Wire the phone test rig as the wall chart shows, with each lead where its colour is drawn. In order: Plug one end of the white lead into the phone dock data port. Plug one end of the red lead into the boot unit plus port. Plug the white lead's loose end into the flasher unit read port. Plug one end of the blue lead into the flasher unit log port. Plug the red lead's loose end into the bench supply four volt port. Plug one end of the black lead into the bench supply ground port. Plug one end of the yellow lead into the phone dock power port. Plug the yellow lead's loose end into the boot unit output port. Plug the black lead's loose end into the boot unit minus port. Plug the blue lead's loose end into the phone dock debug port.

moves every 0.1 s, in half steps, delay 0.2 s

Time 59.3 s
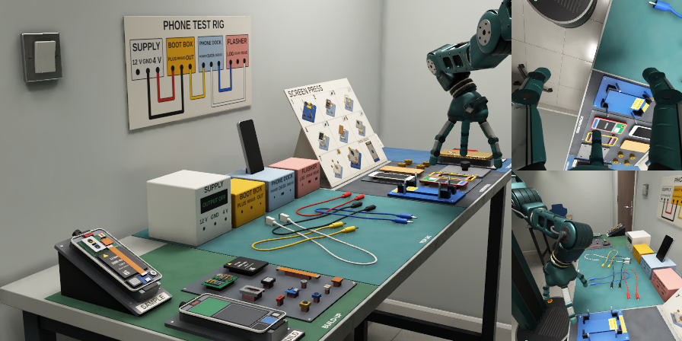C513 R627584655500600500429500571148t500416653i573542653m427542653e628508606

hold
R500494500e500494500
R500480500e500480500
R500464500e500466500
R500456500e500460498
R500460498e500458500
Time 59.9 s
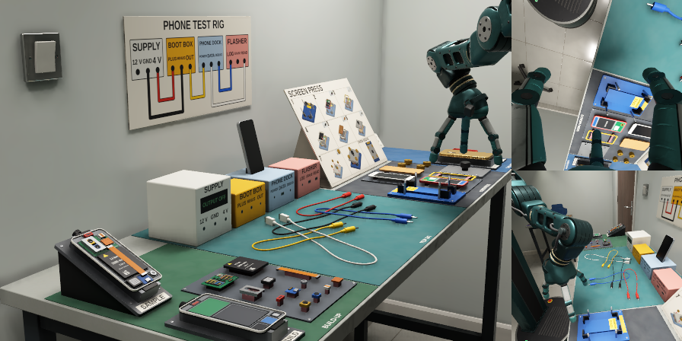C513 R627581656500600500429500571148t500416653i573542653m427542653e628506606

R500474498e500468500
hold
hold
hold
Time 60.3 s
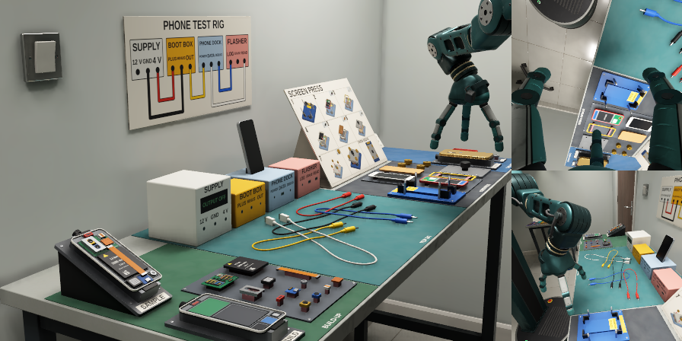C513 R627574655500600500429500571148t500416653i573542653m427542653e628498606

hold
hold
Rt500504500i495497500m505497500
Rt500517505i482490505m518490505
Rt500538507i478487505m522487505
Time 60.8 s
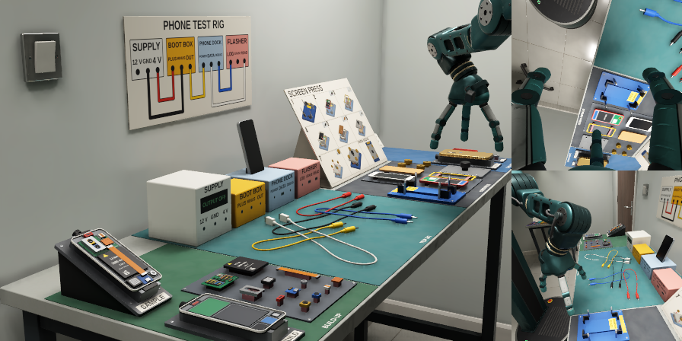C513 R627574655500600500429500571148t500416653i572542653m428542653e628498606

Rt500538505i480488503m520488503
Rt500538500i486492500m514492500
Rt500537494i490494498m510494498
Rt500536490i492495497m508495497
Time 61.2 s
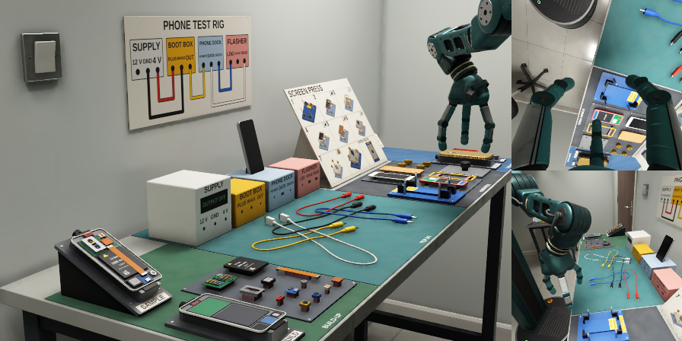C513 R627574655500600500429500571088t500456659i549528657m451528657e628498606

Ri492495497m508495497
Ri494496497m506496497
hold
hold
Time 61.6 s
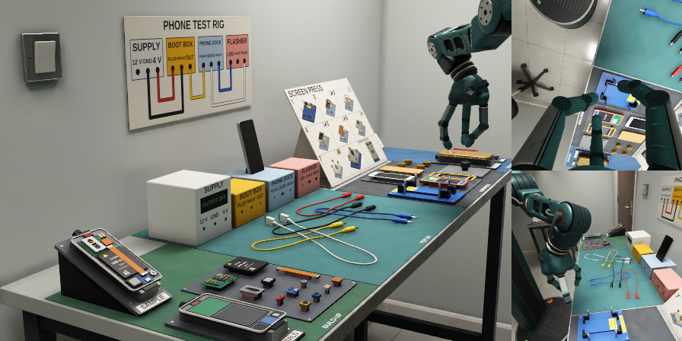C513 R627574655500600500429500571045t500496650i538522654m462522654e628498606

R480510498506500500500
R457522493512500499500
R433536483518502499500
R416544476524504498500
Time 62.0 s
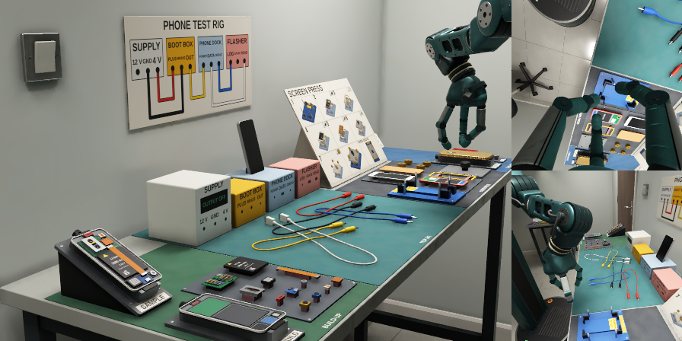C513 R625575655500600503429498571040t500497649i535520652m465520652e627499605

R407548465526504500500
R409544459526504502500
R412536449527504506500
R413528438527506508500
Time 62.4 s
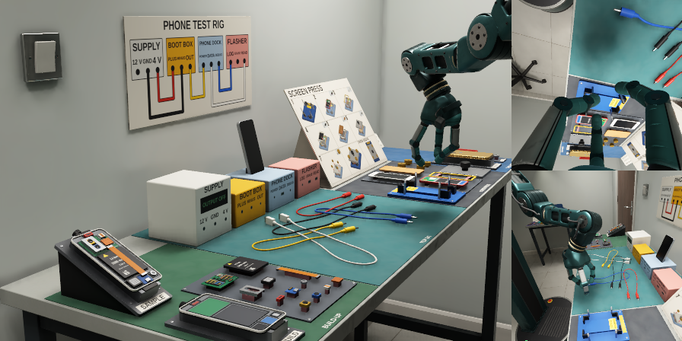C513 R607584650501598520431487571039t500497649i535520652m465520652e620510594

R418520426527506510500
R426512419525506510500
R435506411523508512500
R443500406521510516500
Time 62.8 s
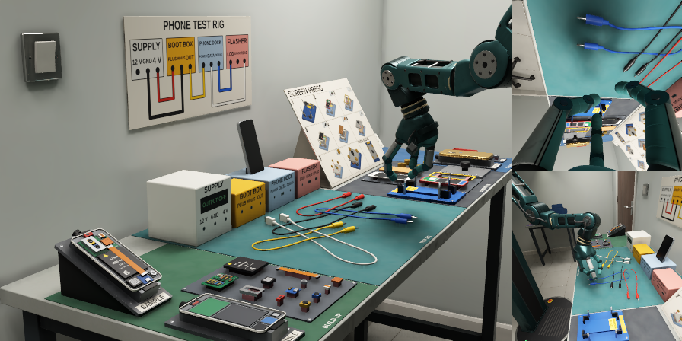C513 R589589637498592539435469570039t500497649i535520652m465520652e616522576

R456492401517510519500
R466484396515508519500
R478478395513510519500
R490480394512510521500
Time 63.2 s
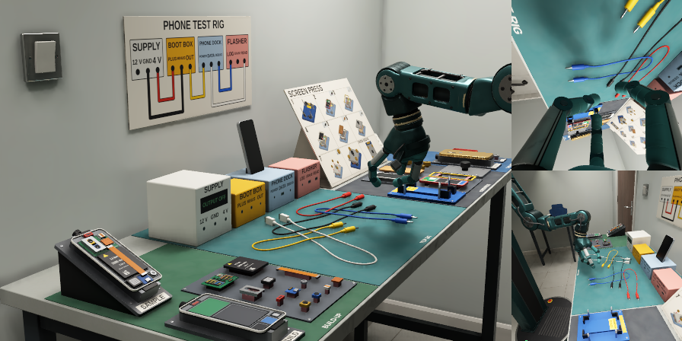C513 R577588617491585552445452568039t500497649i535520652m465520652e621531557

R500490392508510521500
R510502393506512522500
R520510396502512522500
R529512406500510520500
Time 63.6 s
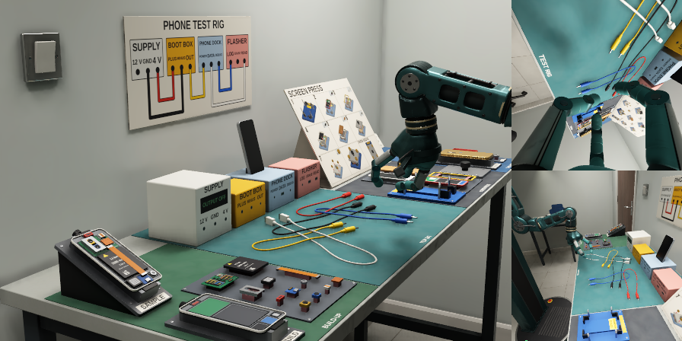C513 R575585594483578560458440568039t500497649i535520652m465520652e633536541

R528510426499508516500
R522508448497506512500
R512504473
hold
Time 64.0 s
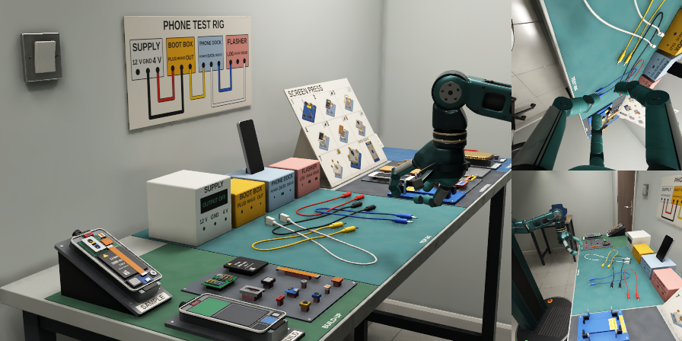C513 R581587575478575562471434570039t500497649i535520652m465520652e650536533

R498502500500500500500
hold
R500500502
hold
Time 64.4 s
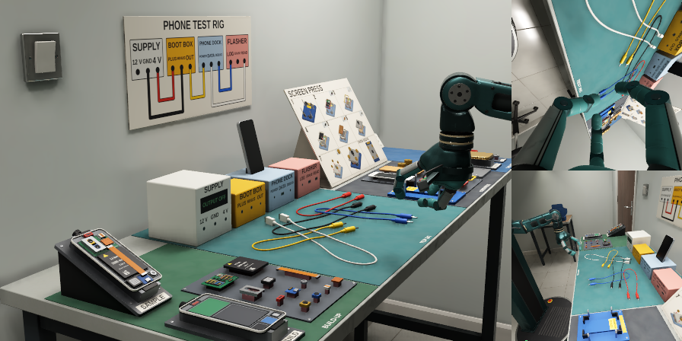C513 R582588573477576561473435571039t500497649i535520652m465520652e654536533

B507500502
B518500506
B532500512
B543501516
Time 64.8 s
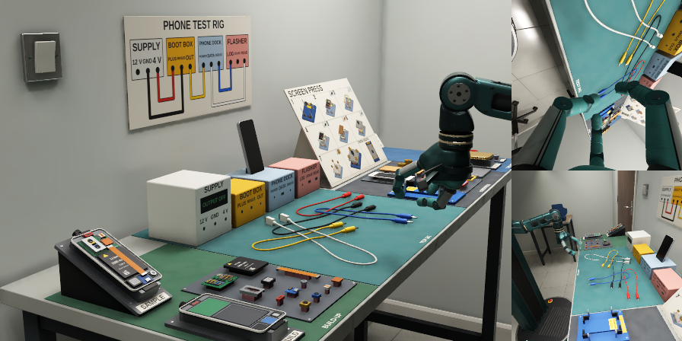C513 R581587574477575561473434570039t500497649i535520652m465520652e653536533

B553501519
B560501521
R498500500 B563501522
B564501523
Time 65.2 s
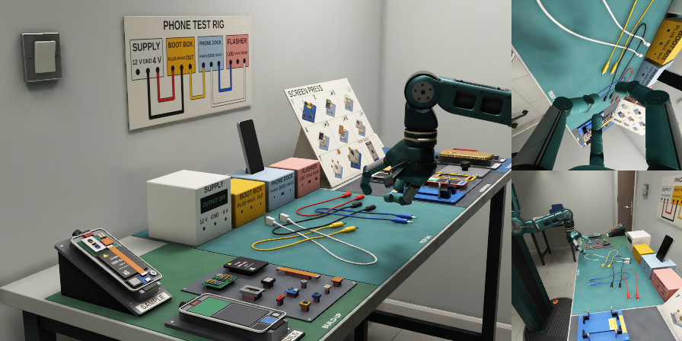C513 R564587584474576560469435569039t500497649i535520652m465520652e640536545

B562501522
B557501520
B550501518
B540501514
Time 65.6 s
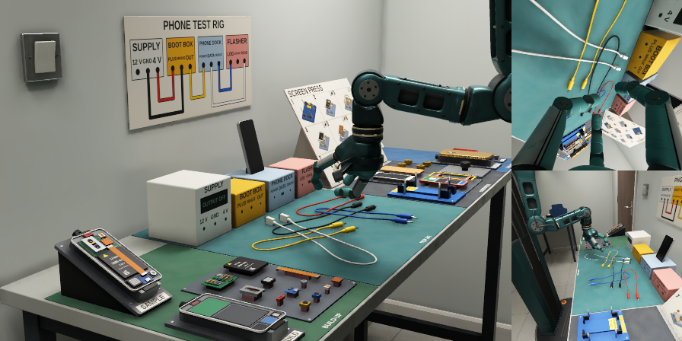C513 R540587596470576558465435567039t500497649i535520652m465520652e619536562

B527501509
B514500504
hold
hold
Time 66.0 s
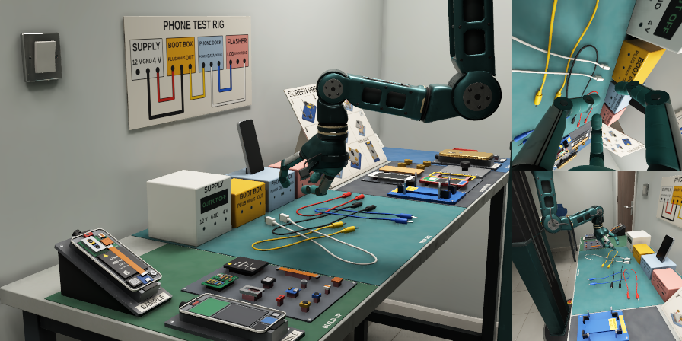C513 R526588603468576557462435566039t500497649i535520652m465520652e605536573

hold
hold
R496502502
hold
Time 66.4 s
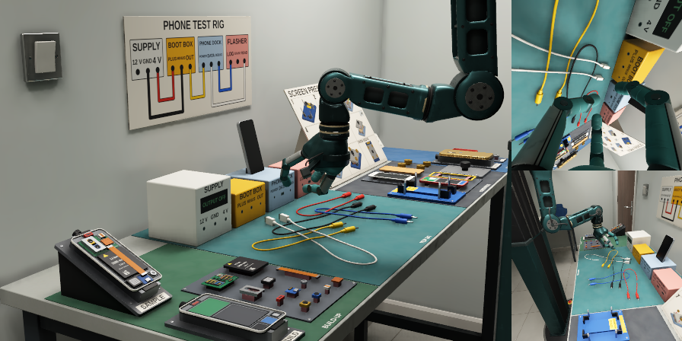C513 R527587602468576557462434565039t500497649i535520652m465520652e604536573

hold
hold
hold
hold
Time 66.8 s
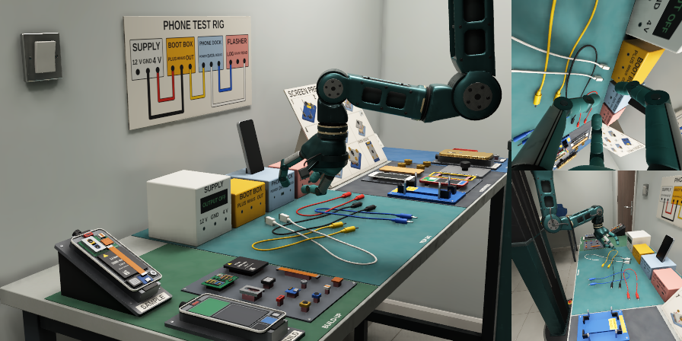C513 R526588602468576557462435566039t500497649i535520652m465520652e604536573

R489506515498494498500
R476512530496486498500
R465520543496480496500
R460526551494476496500
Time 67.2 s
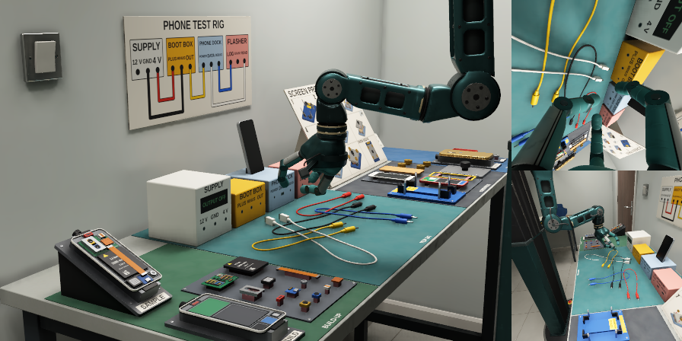C513 R525588604467576555460435565039t500497649i535520652m465520652e603536573

R460532553494474496500
R462534551496476496500
R467530541496480496500
R476522528498486496500
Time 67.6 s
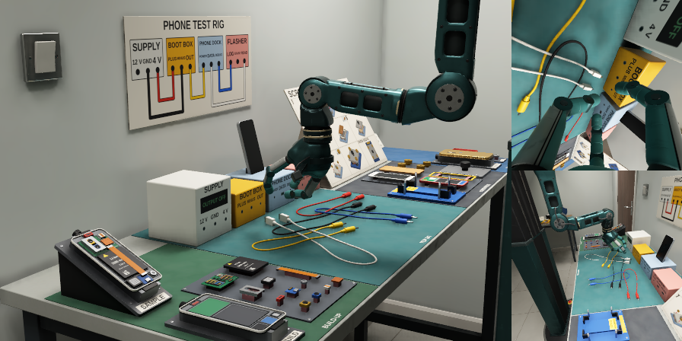C513 R517594614460579545447439560039t500497649i535520652m465520652e594537574

R489512515
R498504504500498500500
R500500500
hold
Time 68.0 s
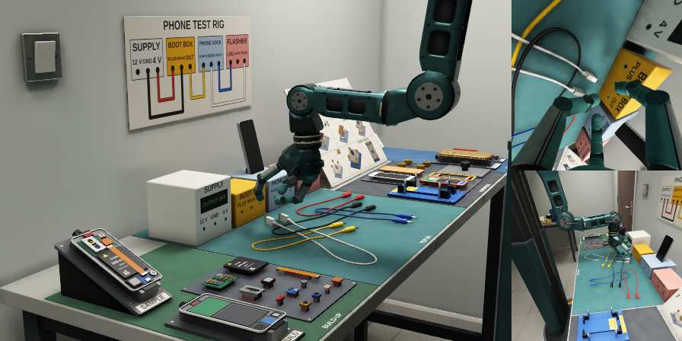C513 R512599620458581541441441556039t500497649i535520652m465520652e586536578

hold
R498518500
R498536498
R498538498
